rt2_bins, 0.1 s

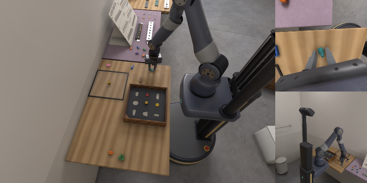R 362 -193 20, 0 0 -100, -97 -24 0, 29. Base. Camera 382 596 871, 6 -56 -83, -99 -12 1

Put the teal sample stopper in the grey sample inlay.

0 128 128 128 128 128 128 228 128 128 128
